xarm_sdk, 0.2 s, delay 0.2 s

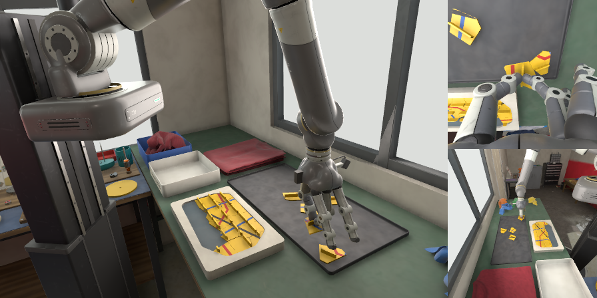R 565 99 92, 0 0 -100, 50 -86 0, 0, tips 0 -12 175, 30 107 171, 0 9 178, -30 100 175. Base. Camera 470 -571 560, -20 91 -36, 98 18 -8
arm.set_servo_cartesian([564.6, 99.1, 92.2, 179.9, -0.1, 30.2])
arm.set_gripper_position(0)
arm.move_thumb(0.0, -11.8, 175.2)
arm.move_index(30.3, 107.3, 170.6)
arm.move_middle(0.0, 8.9, 177.7)
arm.move_ring(-30.3, 99.9, 174.7)
base.move(0.0, 0.0, 0.0)

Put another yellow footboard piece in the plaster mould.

arm.set_servo_cartesian([451.6, 80.8, 92.0, 179.9, 0.1, -1.9])
arm.move_thumb(0.0, 3.5, 168.0)
arm.move_index(30.3, 102.7, 173.1)
arm.move_middle(0.0, -16.9, 163.6)
arm.move_ring(-30.3, 101.0, 173.8)
base.move(0.1, 0.0, 0.0)
